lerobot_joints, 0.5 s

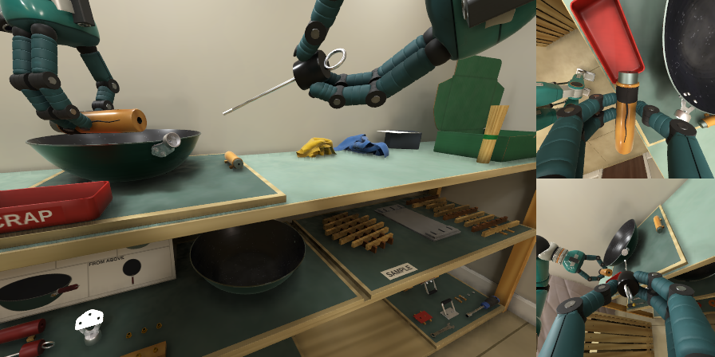R joints 149 56 -124 133 -48 -25 -63, 403 108 986, 18 93 -32, 57 -36 -74, 18, tips 0 -16 144, 12 19 146, -12 18 146. L joints 139 126 -99 135 -75 92 57, 328 393 935, 6 -2 -100, 93 35 5, 21, tips 0 20 146, 12 -18 145, -12 -18 145. Torso joints 375. Base. Camera 177 43 942, 85 44 -30, 46 -89 0
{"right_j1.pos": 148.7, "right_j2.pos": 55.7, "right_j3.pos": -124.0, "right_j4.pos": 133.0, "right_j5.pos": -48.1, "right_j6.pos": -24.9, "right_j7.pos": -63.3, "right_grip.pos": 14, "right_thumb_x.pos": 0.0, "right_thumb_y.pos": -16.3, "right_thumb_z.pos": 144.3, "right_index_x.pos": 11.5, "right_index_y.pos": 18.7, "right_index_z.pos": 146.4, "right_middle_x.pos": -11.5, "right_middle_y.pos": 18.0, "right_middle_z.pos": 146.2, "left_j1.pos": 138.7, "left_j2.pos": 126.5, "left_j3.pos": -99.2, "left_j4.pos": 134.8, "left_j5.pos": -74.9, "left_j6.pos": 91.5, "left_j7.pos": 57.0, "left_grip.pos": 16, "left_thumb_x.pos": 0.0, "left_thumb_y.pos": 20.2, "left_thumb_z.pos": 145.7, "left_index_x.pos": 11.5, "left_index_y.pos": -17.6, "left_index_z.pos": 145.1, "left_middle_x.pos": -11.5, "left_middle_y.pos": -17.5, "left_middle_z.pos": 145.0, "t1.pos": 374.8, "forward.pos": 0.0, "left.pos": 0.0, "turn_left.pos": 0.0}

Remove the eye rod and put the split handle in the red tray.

{"right_j1.pos": 148.9, "right_j2.pos": 55.8, "right_j3.pos": -124.0, "right_j4.pos": 133.1, "right_j5.pos": -48.0, "right_j6.pos": -24.8, "right_j7.pos": -63.3, "right_grip.pos": 2, "right_thumb_x.pos": 0.0, "right_thumb_y.pos": 16.9, "right_thumb_z.pos": 125.1, "right_index_x.pos": 11.5, "right_index_y.pos": -13.2, "right_index_z.pos": 129.5, "right_middle_x.pos": -11.5, "right_middle_y.pos": -11.8, "right_middle_z.pos": 131.3, "left_j1.pos": 135.6, "left_j2.pos": 129.3, "left_j3.pos": -99.1, "left_j4.pos": 134.8, "left_j5.pos": -78.7, "left_j6.pos": 101.8, "left_j7.pos": 69.3, "left_grip.pos": 5, "left_thumb_x.pos": 0.0, "left_thumb_y.pos": -17.7, "left_thumb_z.pos": 123.8, "left_index_x.pos": 11.5, "left_index_y.pos": 10.5, "left_index_z.pos": 131.5, "left_middle_x.pos": -11.5, "left_middle_y.pos": 10.1, "left_middle_z.pos": 131.4, "t1.pos": 374.1, "forward.pos": 0.1, "left.pos": -0.1, "turn_left.pos": 0.0}
